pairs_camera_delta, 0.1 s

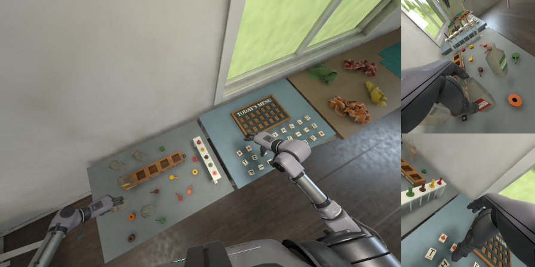R 285 69 722, 0 36 93, -60 -75 29, 96, tips 15 -12 123, 26 105 124, 5 106 125, -16 106 122, -40 102 103. L -476 405 765, 4 38 92, -81 55 -20, 48, tips 15 -14 124, 23 -77 125, 5 -77 125, -12 -41 57, -27 -39 53. Base. Camera 1789, 0 -36 -93

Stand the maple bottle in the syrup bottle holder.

R: position x=+0 y=+0 z=+0 thumb thumb_x=+0 thumb_y=+0 thumb_z=+0 index index_x=+0 index_y=+0 index_z=+0 ring ring_x=+0 ring_y=+0 ring_z=+0 | L: position x=+34 y=-50 z=+11 rotation rx=+0.7 ry=-5.9 rz=-18.6 grip=-14 thumb thumb_x=+2 thumb_y=-27 thumb_z=-6 index index_x=-1 index_y=+13 index_z=-2 middle middle_x=+0 middle_y=+13 middle_z=-3 ring ring_x=+0 ring_y=-1 ring_z=-1 little little_x=+0 little_y=-1 little_z=-1 | base forward=+0 left=+0 turn_left=+0.0
